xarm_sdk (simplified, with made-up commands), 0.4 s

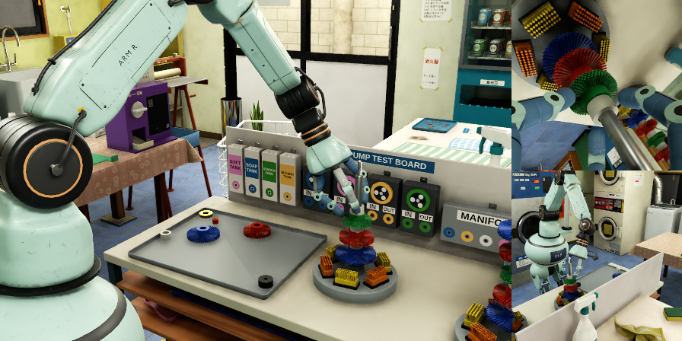R 513 -249 931, 5 -50 -87, 13 -86 50, 47, tips 0 -32 147, 27 16 146, -27 15 147. Base. Camera -434 -653 1359, 78 53 -33, 56 -83 -2
arm.set_servo_cartesian([512.6, -248.8, 930.7, 150.1, 0.9, 7.9])
arm.set_gripper_position(279)
arm.move_thumb(0.0, -31.5, 146.5)
arm.move_index(27.2, 15.6, 146.5)
arm.move_middle(-27.0, 15.4, 146.8)
base.move(0.0, 0.0, 0.0)

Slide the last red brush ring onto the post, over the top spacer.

arm.set_servo_cartesian([512.1, -244.5, 948.8, 150.1, 0.9, 7.8])
arm.set_gripper_position(280)
arm.move_thumb(0.0, -31.2, 146.4)
arm.move_index(26.8, 15.7, 146.4)
arm.move_middle(-26.0, 15.4, 146.8)
base.move(-0.1, -0.1, 0.0)
